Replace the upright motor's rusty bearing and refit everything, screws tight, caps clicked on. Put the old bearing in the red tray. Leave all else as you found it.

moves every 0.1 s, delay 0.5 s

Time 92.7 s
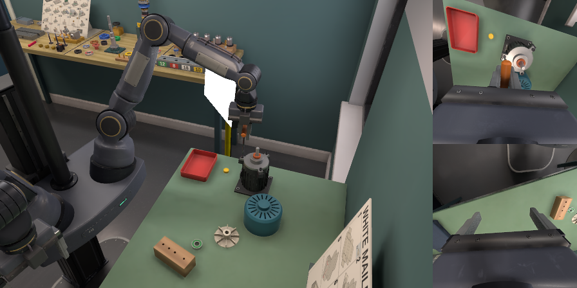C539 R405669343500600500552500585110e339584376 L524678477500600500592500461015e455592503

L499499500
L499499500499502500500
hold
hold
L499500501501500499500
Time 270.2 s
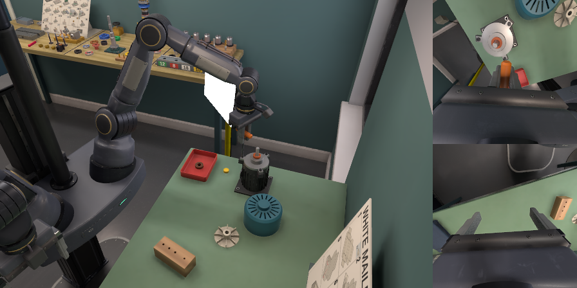C539 R405670343500600500552500585110e339583376 L523681477500600500413500451015e454589491

L500501500500561499500
L500501500500559499500
L500501500499560500500
L500501500499562500500
L500501500499562499500
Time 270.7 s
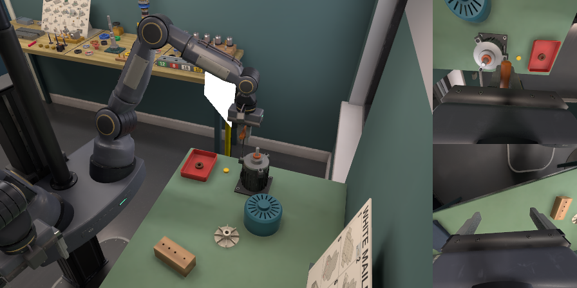C539 R405670343500600500552500585110e339583376 L523681477499600500417499556015e455590495

L500501500499561499500
L500501499500561499500e502503510
L500501499500561499500
L499501499499561500500
L499501500499560500500
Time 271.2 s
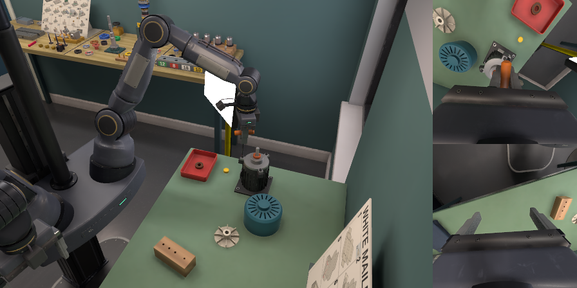C539 R405670343500600500552500585110e339583376 L523681477499600500501500600015e455590497

L499501499499561500500
L499501500499562500500
L499501500499562500500
L499501500499561500500
L499500500499555500500
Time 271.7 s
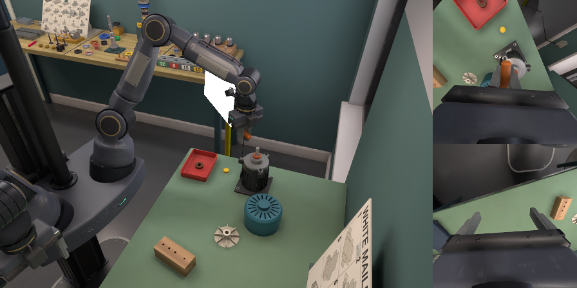C539 R405670343500600500552500585110e339583376 L523681477499600501594500534015e456592502

L499497500499536500500
L499493500500511499500
L499493499500478499500
L499496500500453500500
L499499500500443500500
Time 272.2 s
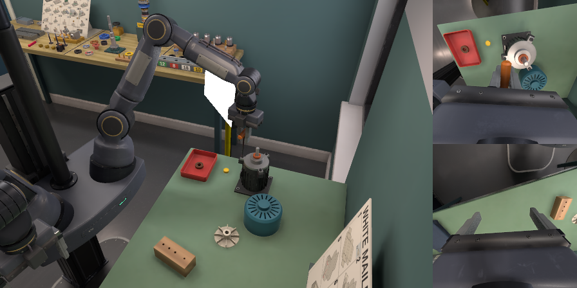C539 R405670343500600500552500585110e339583376 L523681477500600500573501431015e457593505

L499499500500440500500
L499499500500441500500
L499499500500439500500
L499499500500440500500
L499499500500440500500
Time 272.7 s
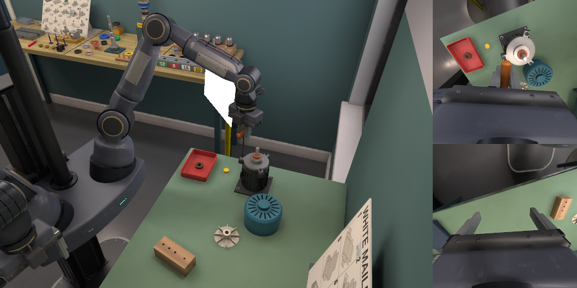C539 R405670343500600500552500585110e339583376 L523679477500600500581500441015e456593505

L499499501500440500500
L499499501500439500500
L499499500500440500500
L499499500500440500500
L499499501500439500500e500500497
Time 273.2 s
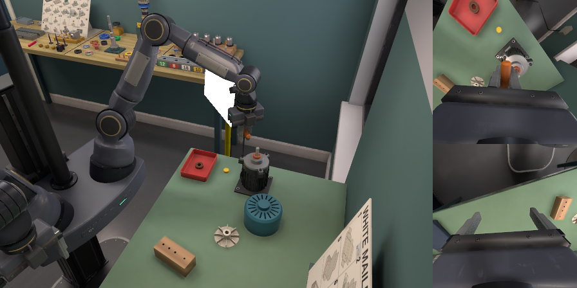C539 R405670343500600500552500585110e339583376 L524679477500600500583500555015e455591501

L499499501500441500500
L499499501500441500500
L499499500500440500500
L499500500500440500500
L498500500500441500500
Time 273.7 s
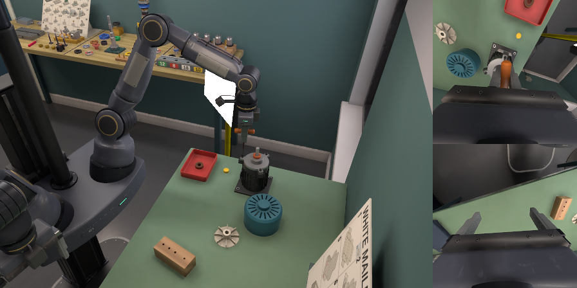C539 R405670343500600500552500585110e339583376 L524679477500600500497500600015e454590498

L498499500500439500500
L499499500500439500500
L499499501500440500500
L499499501501440500500
L498499500501439500500
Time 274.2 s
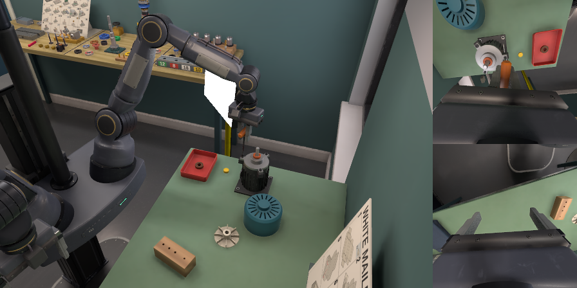C539 R405670343500600500552500585110e339583376 L524679477500600500405500532015e454589494

L499500500500444499500
L499503500500464499500
L499506500500488500500
L499505500
L499501500500500500500
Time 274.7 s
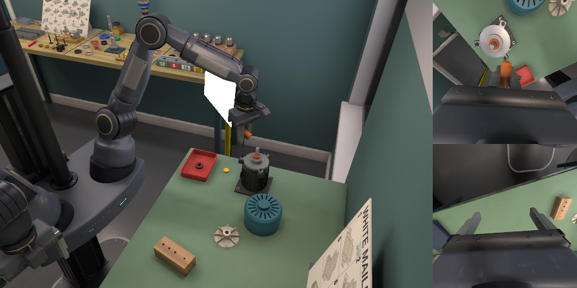C539 R405670343500600500552500585110e339583376 L523679477500600500429500429015e453588490

hold
hold
L499501501500525500500
L499501501500550500500
L499501501499560500500
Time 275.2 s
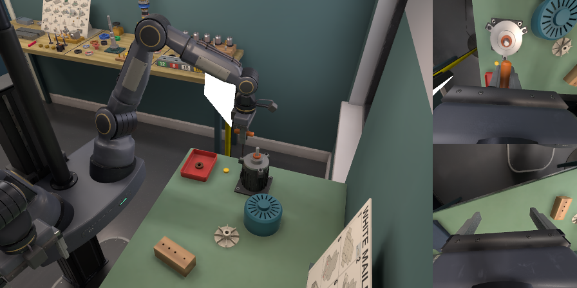C539 R405670343500600500552500585110e339583376 L523681477500600500465500406015e454588488

L499501501499560500500
L499501501500561500500
L500501500500560500500
L500501501500561500500
L500501501500561500500e502503511
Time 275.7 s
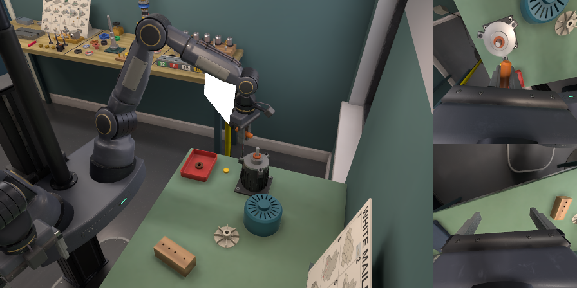C539 R405670343500600500552500585110e339583376 L523681477500600500427500431015e454588489

L500501501499560499500
L500501501499561499500
L500501500500561499500
L500501500500562499500
L500501500500560500500
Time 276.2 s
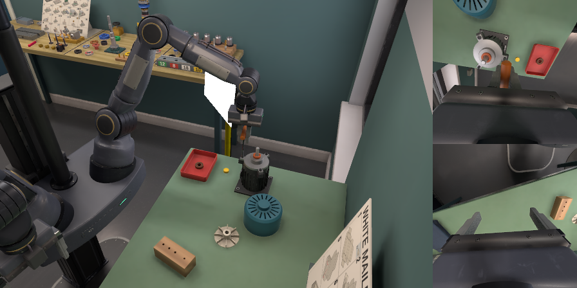C539 R405670343500600500552500585110e339583376 L523681477499600500406499534015e455589493

L500501500499560500500
L500501500499562500500
L500501499499561499500
L499501499499561499500
L499501499499562499500
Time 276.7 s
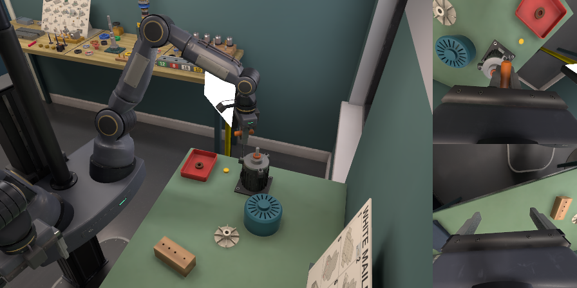C539 R405670343500600500552500585110e339583376 L523681477499600500499500600015e455591498

L499501499499560500500
L499501499499560500500
L499501499499561500500
L499501500499561500500
L499501500499561500500
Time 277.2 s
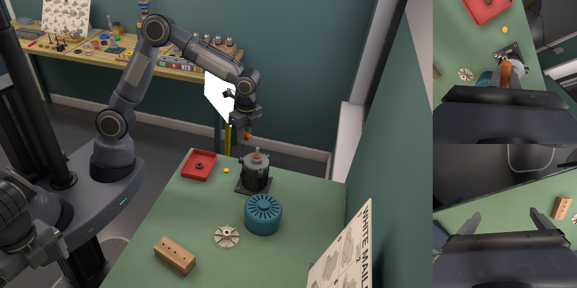C539 R405670343500600500552500585110e339583376 L523681477500600501584500554015e456592501

L499500500499558500500
L499497500499538500500
L499493500500511500500
L499493499500478500500
L499496499500453499500e498498499
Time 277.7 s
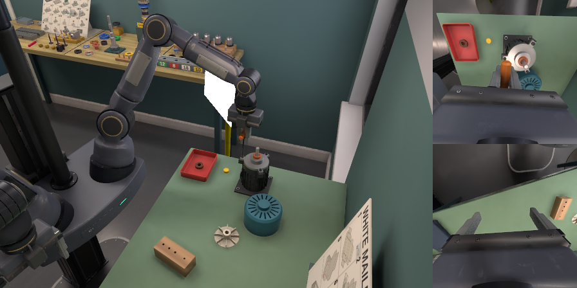C539 R405670343500600500552500585110e339583376 L523681477500600501581501441015e456593505

L499498500500442499500
L499499501500439500500
L499499500500440500500
L499499500500440500500
L499499500500441500500
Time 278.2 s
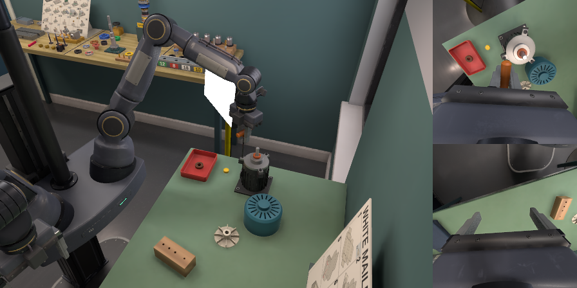C539 R405670343500600500552500585110e339583376 L523679477500600500575500434015e456593505

L499500501500440500500
L499499501500440500500
L499499500500440500500
L499499500500440500500
L499500500500439500500
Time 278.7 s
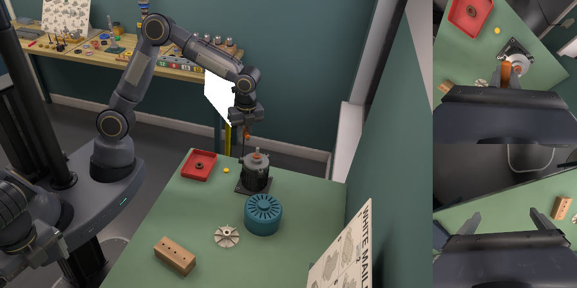C539 R405670343500600500552500585110e339583376 L523679477500600500593500538015e455592503

L499499501500440500500
L499499501500441500500
L499499501500441500500
L499499500500441500500
L499499500500440500500
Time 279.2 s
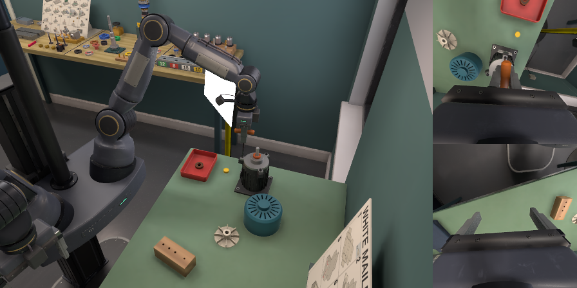C539 R405670343500600500552500585110e339583376 L524679477500600500495500600015e455590498

L499499500500441500500
L498499500500439500500e499499496
L498499500501441500500
L499499501501440500500
L499499500500440499500
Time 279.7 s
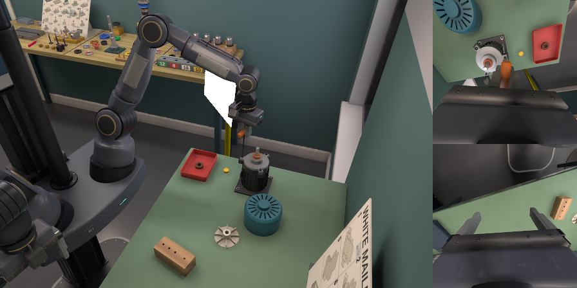C539 R405670343500600500552500585110e339583376 L524679477500600500414500551015e454589496

L499499500500440499500
L499500500500444500500
L499503501500464500500
L499506501
L499505501500498500500
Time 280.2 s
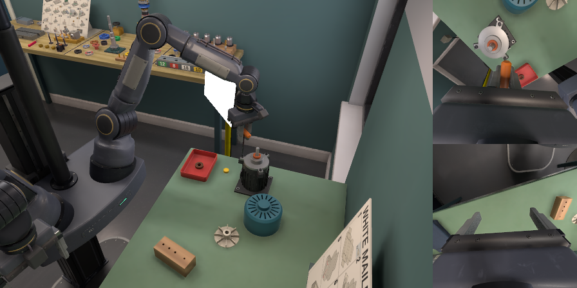C539 R405670343500600500552500585110e339583376 L523679477500600500423500436015e453588492

L499502500
hold
hold
L499501500500525500500
L499501500500550500500
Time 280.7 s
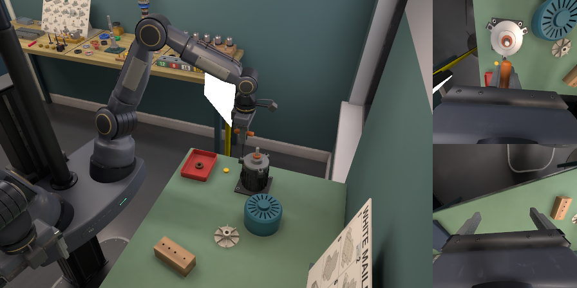C539 R405670343500600500552500585110e339583376 L523681477500600500467500406015e453588489

L499501501500560500500
L499501501499560500500
L499501501499560500500
L499501501500561500500
L500501500500562500500
L500501501500560500500
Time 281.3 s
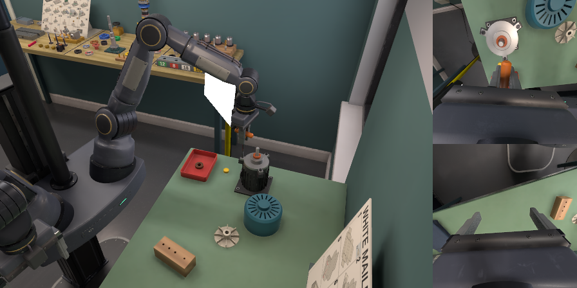C539 R405670343500600500552500585110e339583376 L523681477500600500428500430015e454589491

L500501501500561499500
L500501501499561499500
L500501500500562500500
L500501500500561500500e502504510
L500501500499560499500
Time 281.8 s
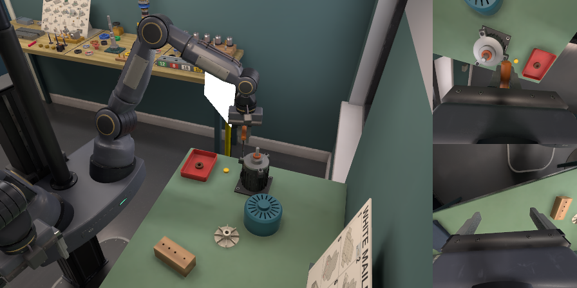C539 R405670343500600500552500585110e339583376 L523681477499600500405499532015e455590495

L500501500499561499500
L500501500500561499500
L500501499500561500500
L500501500499561500500
L500501500499561500500
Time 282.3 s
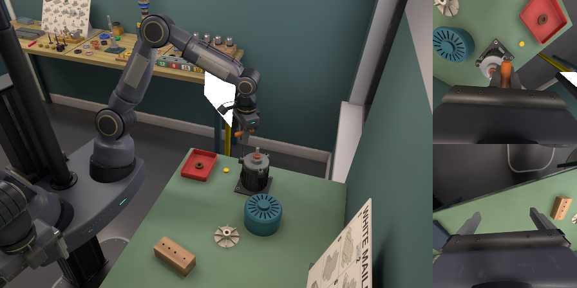C539 R405670343500600500552500585110e339583376 L523681477499600501487499599015e455591499

L499501500499561499500
L499501499499561499500
L499501499499560500500
L499501499499562500500
L499501500499561500500
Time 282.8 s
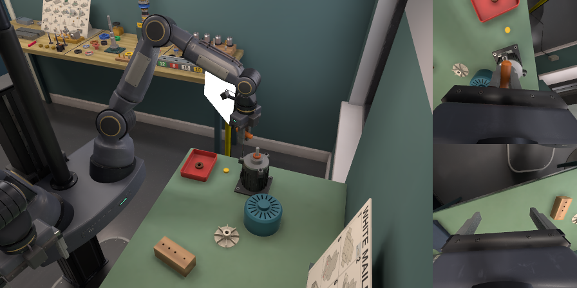C539 R405670343500600500552500585110e339583376 L523681477499600501582500557015e456592502

L499500500499557500500
L499497500499537500500
L499493500499510500500
L499493499500478499500
L499496499500453499500
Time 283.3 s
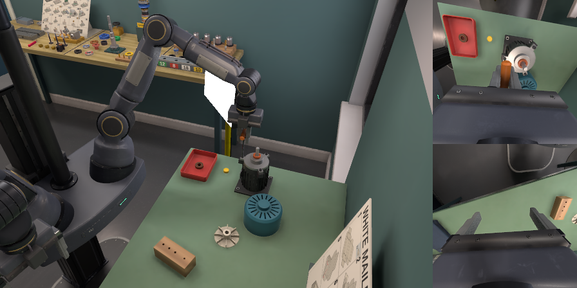C539 R405670343500600500552500585110e339583376 L523681477500600501587501451015e457594505

L499499500500443500500
L499499501500441500500e500499497
L499499501500441500500
L499499501500439500500
L499499500500440500500
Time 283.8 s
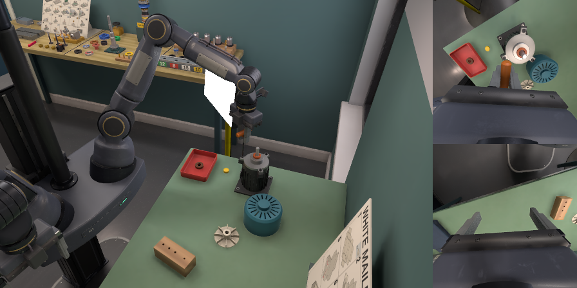C539 R405669343500600500552500585110e339583376 L523680477500600500577500436015e456593505

L499499500500440500500
L499499500500441500500
L499499500500440500500
L499499500500441500500
L499499500500440500500
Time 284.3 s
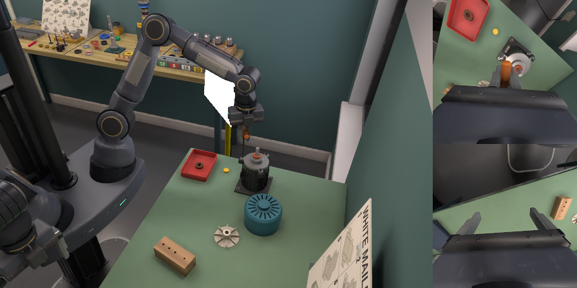C539 R405670343500600500552500585110e339583376 L524680477500600500596500529015e455592503

L499499501500440500500
L499499501500440500500
L499499500500440500500
L499500500500440500500
L499500501500439500500
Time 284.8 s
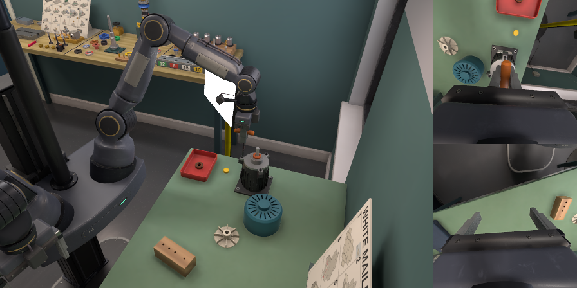C539 R405670343500600500552500585110e339583376 L524679477500600500517500599015e455591500

L498499501500439499500
L498499500500440499500
L498499500500440500500e500499496
L499499500500440500500
L499499501500441500500
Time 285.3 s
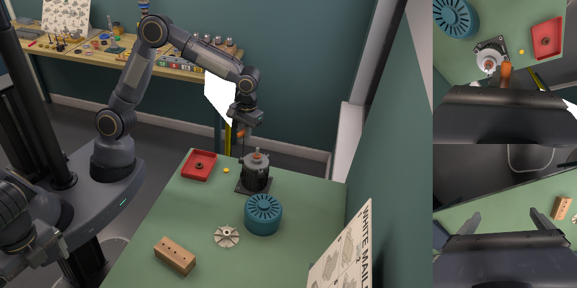C539 R405670343500600500552500585110e339583376 L524679477500600500419500559015e454590496

L499499500500440500500
L499500500500444500500
L499503500500465500500
L499506500
hold
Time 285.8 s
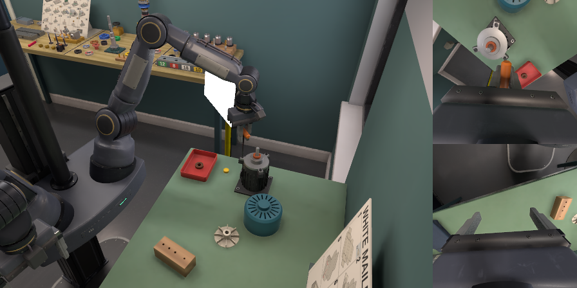C539 R405670343500600500552500585110e339583376 L523680477500600500412500453015e454589493

L499501500500500500500
hold
hold
L499501500500525500500
L499501501500550500500
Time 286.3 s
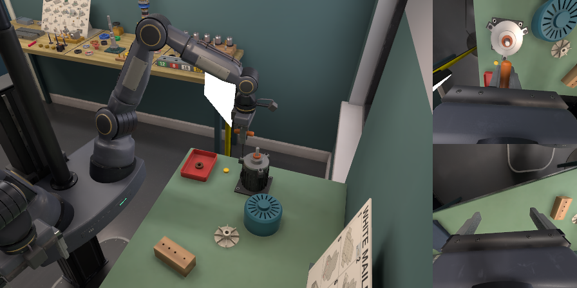C539 R405670343500600500552500585110e339583376 L523681477500600500469500405015e454588490

L499501501499560500500
L499501501499561500500
L499501501500560499500
L499501500500561499500
L500501500500561500500
L500501501500560500500
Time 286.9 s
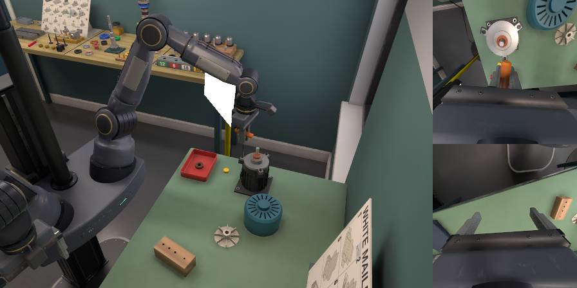C539 R405670343500600500552500585110e339583376 L523681477500600500430500429015e454589492

L500501501499560500500
L500501501499560500500
L500501500500560499500e502503510
L500501500500560499500
L500501500499561499500
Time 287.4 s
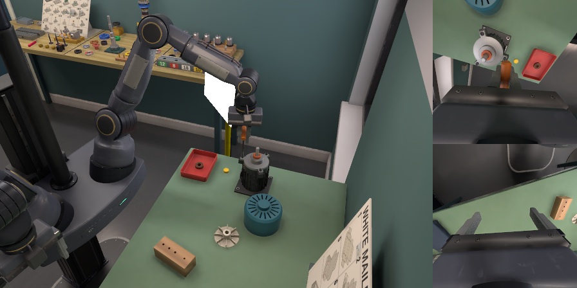C539 R405670343500600500552500585110e339583376 L523681477500600500405500531015e455590495

L500501500499562500500
L500501500500560499500
L500501499500561499500
L500501499499561499500
L500501500499561500500
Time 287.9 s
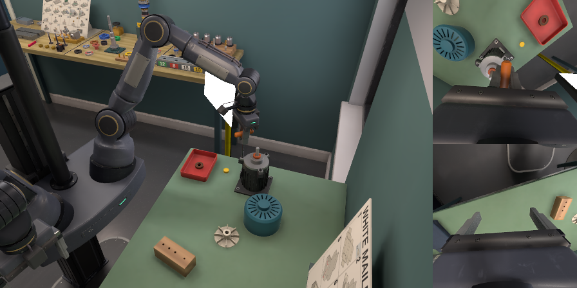C539 R405670343500600500552500585110e339583376 L523681477500600500473500596015e455591499

L499501499499561500500
L499501499499561499500
L499501499499561499500
L499501499499561500500
L499501499499561500500
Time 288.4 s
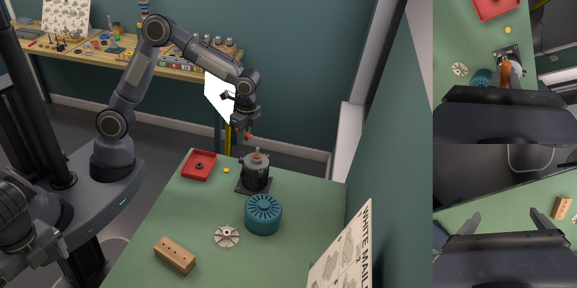C539 R405670343500600500552500585110e339583376 L523681477500600500582500557015e456592503

L499500500499557500500
L499497500499536500500
L499493500500510500500
L499493499500478500500e498499501
L499496500500453499500
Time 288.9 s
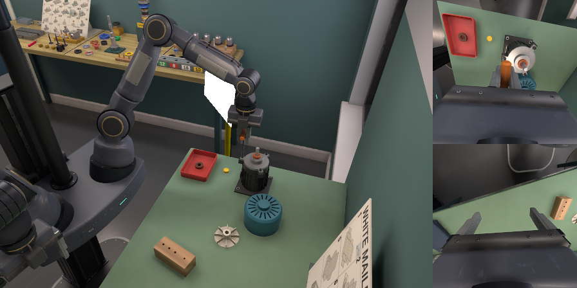C539 R405670343500600500552500585110e339583376 L523681477500600501588500452015e457594506

L499499501500441500500
L499499500500441500500
L499499500500440500500
L499499500500441500500
L499499501500440500500
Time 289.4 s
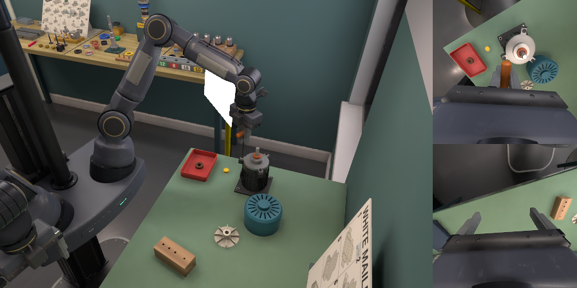C539 R405670343500600500552500585110e339583376 L523680477500600500578500437015e456594506

L499499500500441500500
L499499500500440500500
L499499500500440500500
L499499501500440500500
L499499501500440500500
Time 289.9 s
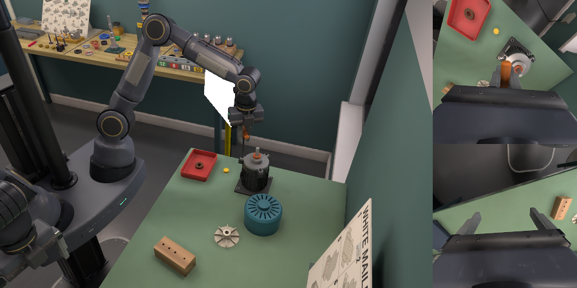C539 R405670343500600500552500585110e339583376 L523680477500600500591500541015e455592503

L499499500500439500500
L499499500500440500500
L499499500500441500500
L499499501500440500500e500499497
L499499501500440500500
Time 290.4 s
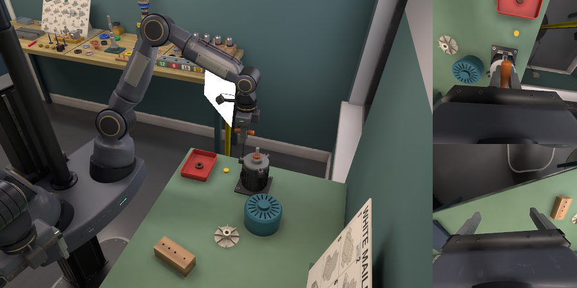C539 R405670343500600500552500585110e339583376 L523680477500600500504500600015e455591499

L499500501500440500500
L498500500500440500500
L498499500500440500500
L499499500500441500500
L499499500501441500500
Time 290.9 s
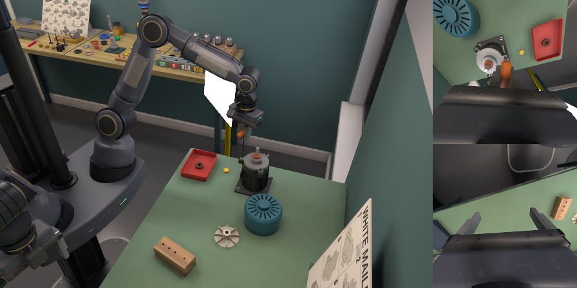C539 R405670343500600500552500585110e339583376 L524680477500600500412500547015e454590497

L499499500501451500500
L499499500500459500500
L499499500500464500500
L499501501500473499500
L499505501
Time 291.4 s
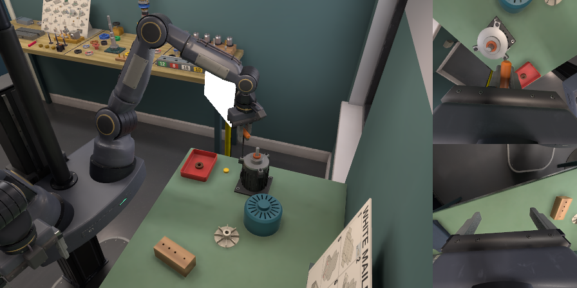C539 R405670343500600500552500585110e339583376 L523680477500600500418500442015e454589492

L499506500500497500500
hold
hold
L499501500500504500500
L499501500500522500500
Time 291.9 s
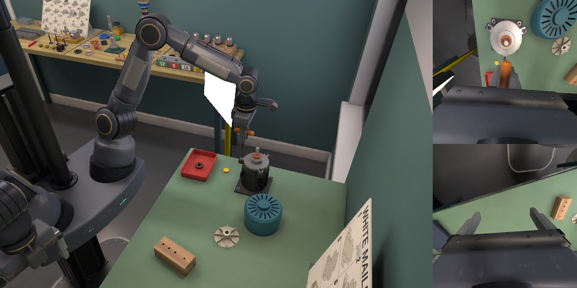C539 R405670343500600500552500585110e339583376 L523680477500600500468500405015e453588490

L499501501500541500500
L499501501499550500500
L499501501499552500500
L499501501500552500500
L499501500500553500500
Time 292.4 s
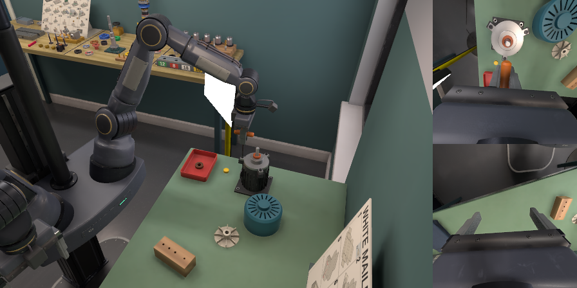C539 R405670343500600500552500585110e339583376 L523681477500600501466500406015e454589490

L499501501500553500500
L499501501499553500500
L499501501499552500500
L500501500500553499500
L500501500500551499500
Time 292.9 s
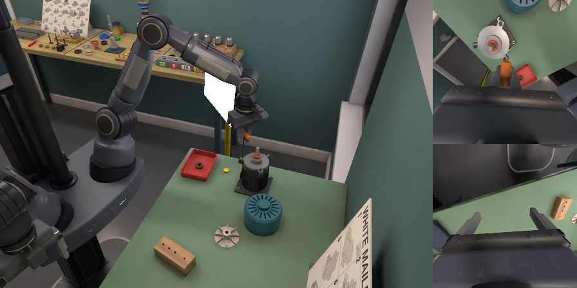C539 R405670343500600500552500585110e339583376 L523681477500600500405500469015e455589493

L500501500500552500500
L500501500500552500500
L500501500499552499500
L500501500499553499500
L500501500499554499500
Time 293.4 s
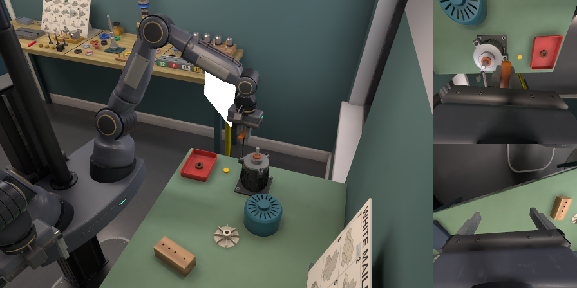C539 R405670343500600500552500585110e339583376 L523681477500600500420500560015e455590497

L500501500500552500500
L500501500500552499500
L500501500499552499500
L500501500499553500500
L500501499499552500500
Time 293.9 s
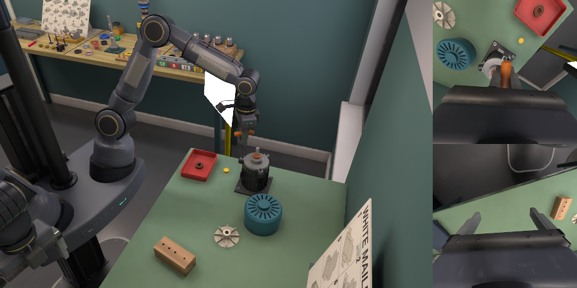C539 R405670343500600500552500585110e339583376 L523681477499600500493500600015e456591499

L499501499499551499500
L499501499499546499500
L499501499499539499500
L499501499499537500500
L499501499499536500500
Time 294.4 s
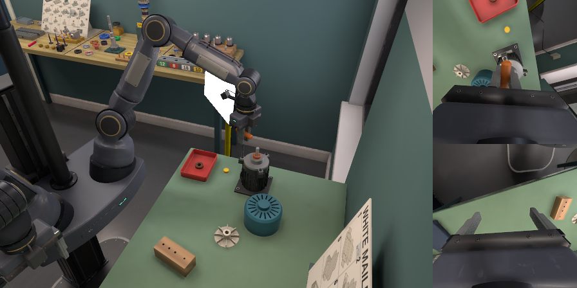C539 R405670343500600500552500585110e339583376 L523682477499600501583500556015e456592502

L499501499499535500500
L499501499500536500500
L499501499500537500500
L499501500499536500500
L499501500499527500500
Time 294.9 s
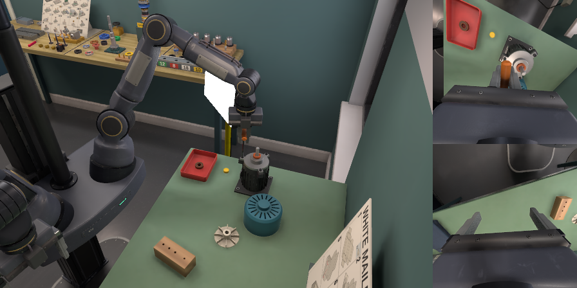C539 R405670343500600500552500585110e339583376 L523682477500600500599500484015e456593504

L499501499500520500500
L499501499500515500500
L499499500500498500500
hold
hold
